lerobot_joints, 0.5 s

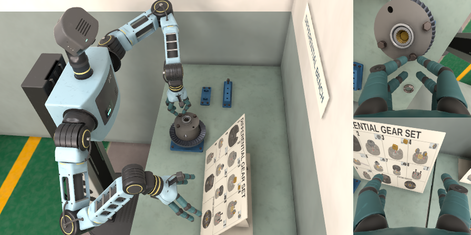R joints 1 44 25 133 -121 90 -86, 469 -340 260, 69 19 -70, 27 -96 0, 112, tips 18 -66 131, 19 65 131, -19 65 132, -19 -66 131. L joints 110 48 -116 130 -87 73 -79, 353 141 143, 1 0 -100, -92 -38 -1, 18, tips 19 17 131, 19 -17 131, -19 -17 131, -19 16 131. Torso joints 726. Base. Camera 576 -836 1223, -16 64 -75, 99 14 -8
{"right_j1.pos": 1.0, "right_j2.pos": 44.2, "right_j3.pos": 25.2, "right_j4.pos": 132.7, "right_j5.pos": -120.8, "right_j6.pos": 90.3, "right_j7.pos": -86.3, "right_grip.pos": 100, "right_thumb_x.pos": 18.5, "right_thumb_y.pos": -65.5, "right_thumb_z.pos": 131.2, "right_index_x.pos": 18.6, "right_index_y.pos": 65.5, "right_index_z.pos": 131.0, "right_middle_x.pos": -18.6, "right_middle_y.pos": 65.3, "right_middle_z.pos": 131.6, "right_ring_x.pos": -18.6, "right_ring_y.pos": -65.8, "right_ring_z.pos": 131.2, "left_j1.pos": 109.7, "left_j2.pos": 47.7, "left_j3.pos": -115.9, "left_j4.pos": 130.1, "left_j5.pos": -87.5, "left_j6.pos": 73.2, "left_j7.pos": -78.5, "left_grip.pos": 16, "left_thumb_x.pos": 19.0, "left_thumb_y.pos": 16.9, "left_thumb_z.pos": 130.7, "left_index_x.pos": 18.6, "left_index_y.pos": -17.0, "left_index_z.pos": 130.7, "left_middle_x.pos": -18.6, "left_middle_y.pos": -16.5, "left_middle_z.pos": 130.8, "left_ring_x.pos": -18.6, "left_ring_y.pos": 16.5, "left_ring_z.pos": 130.9, "t1.pos": 726.1, "forward.pos": 0.0, "left.pos": 0.0, "turn_left.pos": 0.0}

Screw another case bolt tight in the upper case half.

{"right_j1.pos": 1.1, "right_j2.pos": 44.2, "right_j3.pos": 25.2, "right_j4.pos": 132.6, "right_j5.pos": -120.8, "right_j6.pos": 90.4, "right_j7.pos": -86.3, "right_grip.pos": 100, "right_thumb_x.pos": 18.4, "right_thumb_y.pos": -65.7, "right_thumb_z.pos": 131.2, "right_index_x.pos": 18.6, "right_index_y.pos": 65.2, "right_index_z.pos": 130.9, "right_middle_x.pos": -18.6, "right_middle_y.pos": 65.2, "right_middle_z.pos": 131.5, "right_ring_x.pos": -18.6, "right_ring_y.pos": -65.6, "right_ring_z.pos": 131.2, "left_j1.pos": 109.7, "left_j2.pos": 43.6, "left_j3.pos": -115.4, "left_j4.pos": 130.8, "left_j5.pos": -86.9, "left_j6.pos": 72.0, "left_j7.pos": 1.8, "left_grip.pos": 16, "left_thumb_x.pos": 19.0, "left_thumb_y.pos": 16.8, "left_thumb_z.pos": 130.8, "left_index_x.pos": 18.6, "left_index_y.pos": -16.7, "left_index_z.pos": 130.6, "left_middle_x.pos": -18.6, "left_middle_y.pos": -17.3, "left_middle_z.pos": 130.8, "left_ring_x.pos": -18.6, "left_ring_y.pos": 17.3, "left_ring_z.pos": 130.9, "t1.pos": 725.9, "forward.pos": 0.1, "left.pos": 0.0, "turn_left.pos": 0.0}
